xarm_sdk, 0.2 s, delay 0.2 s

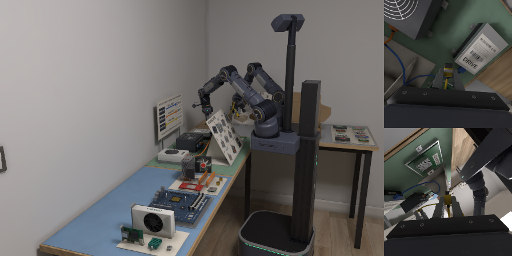R 398 -233 173, -35 87 -34, -84 -13 52, 17. L 542 -22 136, -10 -8 -99, 63 -78 0, 20. Base. Camera -501 2105 748, 47 -84 -26, -88 -48 -2
right.set_servo_cartesian([398.4, -232.8, 173.1, 123.2, 51.2, -131.1])
right.set_gripper_position(128)
left.set_servo_cartesian([541.9, -21.7, 136.1, 179.9, 7.3, 39.0])
left.set_gripper_position(151)
base.move(0.0, 0.0, 0.0)

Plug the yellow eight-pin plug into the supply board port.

right.set_servo_cartesian([393.0, -197.7, 103.7, 123.3, 50.7, -131.0])
right.set_gripper_position(0)
left.set_servo_cartesian([511.3, 11.8, 56.8, 180.0, 8.5, 30.4])
left.set_gripper_position(0)
base.move(0.0, -0.1, 0.0)
